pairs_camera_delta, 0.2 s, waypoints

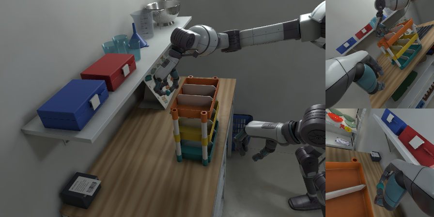R 21 -71 1152, 11 80 59, -87 36 -34, 9, tips 24 36 133, 27 76 136, 9 55 79. L 290 147 823, -11 76 64, 78 47 -42, 20, tips 22 -38 153, 34 -78 154, 9 -78 154. Base. Camera 883, -12 -82 -55

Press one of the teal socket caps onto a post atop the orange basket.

R: position x=+10 y=+28 z=-98 rotation rx=-0.3 ry=+2.4 rz=+2.0 grip=-9 thumb thumb_x=+0 thumb_y=+6 thumb_z=-2 index index_x=+1 index_y=-6 index_z=-2 middle middle_x=+0 middle_y=+0 middle_z=+0 | L: position x=+0 y=+0 z=+1 rotation rx=+0.4 ry=-0.6 rz=-0.2 grip=+1 thumb thumb_x=+0 thumb_y=+0 thumb_z=+0 index index_x=+0 index_y=+0 index_z=+0 middle middle_x=+1 middle_y=+0 middle_z=+0 | base forward=+0 left=+0 turn_left=+0.0
